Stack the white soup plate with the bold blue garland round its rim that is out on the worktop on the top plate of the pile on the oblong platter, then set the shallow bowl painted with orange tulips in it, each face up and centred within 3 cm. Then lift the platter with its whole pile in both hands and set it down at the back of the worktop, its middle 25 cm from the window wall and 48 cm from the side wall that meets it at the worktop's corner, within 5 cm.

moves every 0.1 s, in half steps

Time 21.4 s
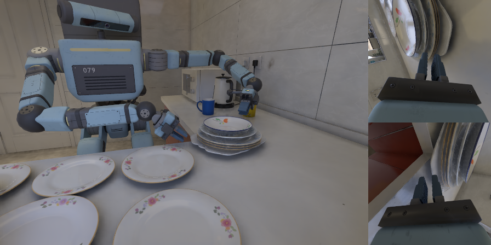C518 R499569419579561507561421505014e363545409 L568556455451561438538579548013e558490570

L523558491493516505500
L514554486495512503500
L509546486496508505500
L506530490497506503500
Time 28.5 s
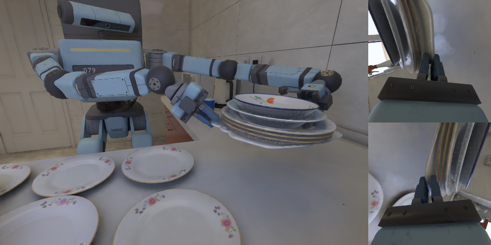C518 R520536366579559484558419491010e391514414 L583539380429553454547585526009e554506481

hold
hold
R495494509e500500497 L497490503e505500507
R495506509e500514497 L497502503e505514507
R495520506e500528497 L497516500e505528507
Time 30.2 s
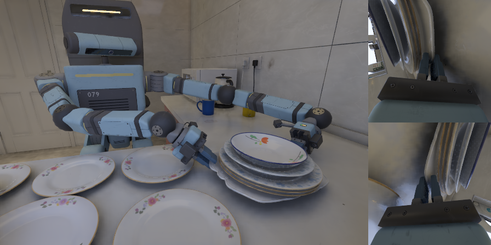C518 R520568367579559484559419492010e391546414 L583572380429553453547584526009e554537481

R496508505e500520497 L499504502e505524509
hold
hold
R496492505496496505510 L499494502498502496500
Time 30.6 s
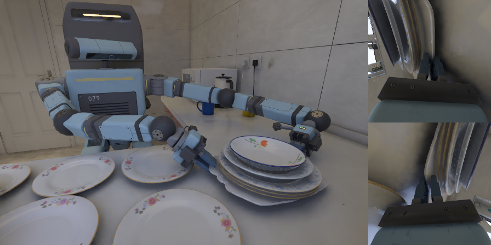C518 R520570367579559483558419493010e391549414 L583573380430553453547585525009e555540481

R498496506500496506506 L497498503505502497500
R498494506508496506500 L497502503513502497500
R498488506e503482497 L497508503
R496486505 L497510503
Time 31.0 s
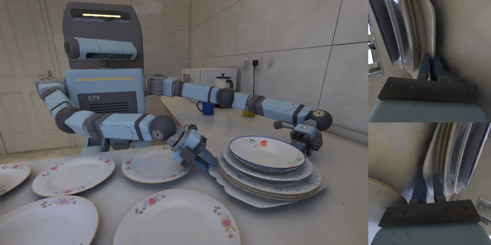C518 R519571367578562487561421490017e392547414 L583573380429554455547584528008e553540478

R493486505 L496508505505500497500
R491486505500500500500
R486484504 L497506503
R482480503 L497502503
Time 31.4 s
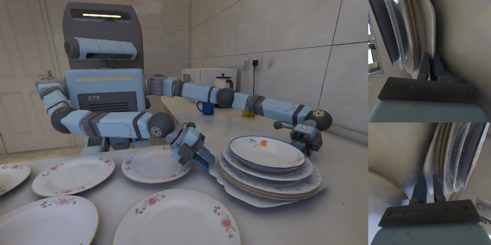C518 R518569368577562487561422490017e389547412 L583573380429554455546584528008e553540479

R480480502 L497502503
R480492499 L499500502
R489494501
hold
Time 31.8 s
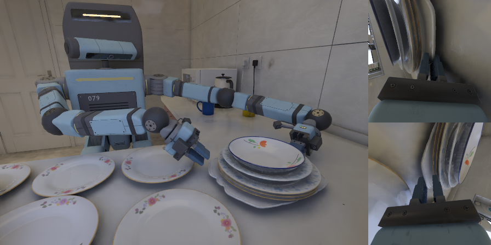C518 R514565368578562487561421490016e385547408 L583572380430555455547584528008e554540479

hold
hold
R482486503 L497504500506500500510
R464470506 L499502502506500500507
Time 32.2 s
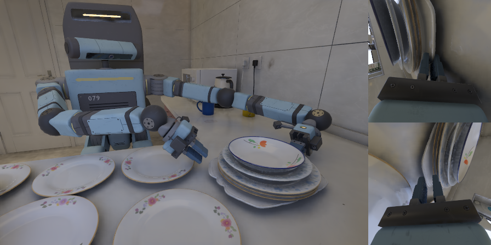C518 R512563369578562487561421490016e383547407 L583572380430555455547584528008e554540479

R446454505 L506494508
R435444508 L516484516
R427436512 L512476529505500494500
R427434512 L496474539506500487500
